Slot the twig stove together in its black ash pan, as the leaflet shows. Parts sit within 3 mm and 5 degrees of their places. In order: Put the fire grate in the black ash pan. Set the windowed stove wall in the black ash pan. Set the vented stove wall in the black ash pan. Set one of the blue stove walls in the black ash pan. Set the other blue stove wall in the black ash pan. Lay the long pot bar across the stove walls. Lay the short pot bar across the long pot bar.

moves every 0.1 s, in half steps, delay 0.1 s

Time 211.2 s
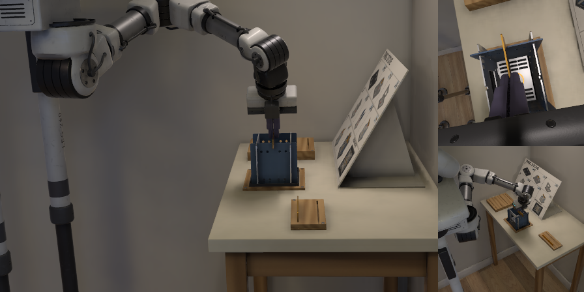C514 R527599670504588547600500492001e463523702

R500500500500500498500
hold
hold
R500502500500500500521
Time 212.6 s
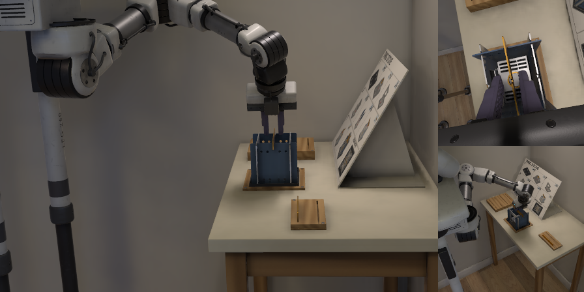C514 R527595669505588547600499492022e462520702

R509488416e555494456
R508512404e567504447
R507526400e573516443
R507532400e572524440
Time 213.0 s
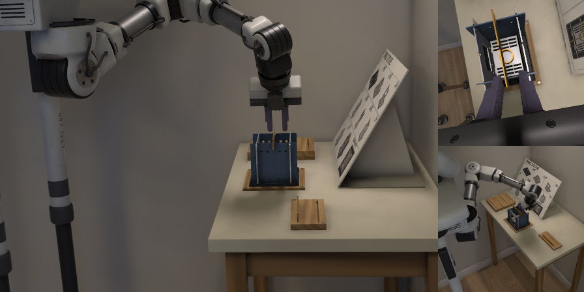C514 R529592653504588547600499492022e473519694

R507534400499500502500e569526436
R507534400e566528431
R507534402e561528428
R507534402e554530427
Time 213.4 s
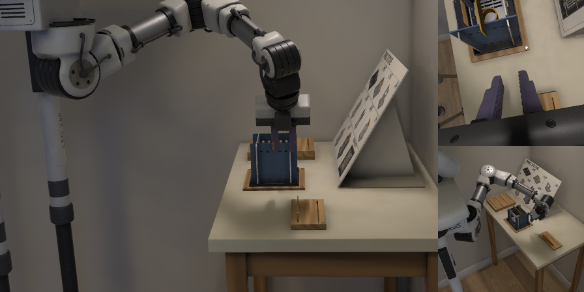C514 R531599631503588547600500492022e488524680

R507534400e551532422
R505534400e545532421
R506534404e539532421
R506536414e531532425
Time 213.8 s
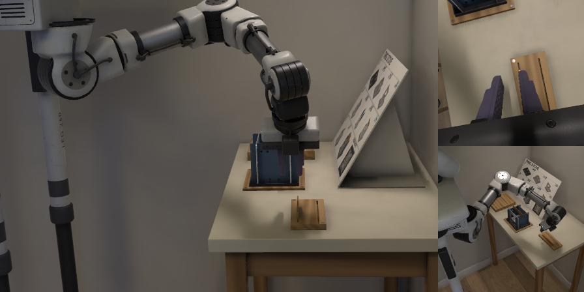C514 R533606610503588547600500492022e500531663

R506536441e520528448
R503534468498502500500e511522471
R502522489
hold
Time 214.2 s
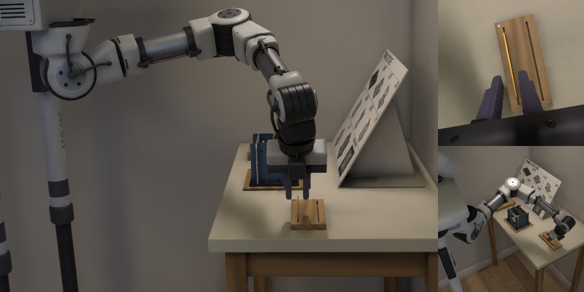C514 R535613596503588547600500492022e505537651

hold
hold
R501512506500500498500
R501524512
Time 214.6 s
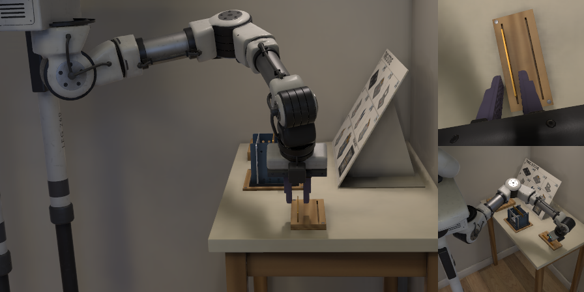C514 R535615596504589546600500492022e505538650

R502530516
R501526514500500498478
R500516508
hold
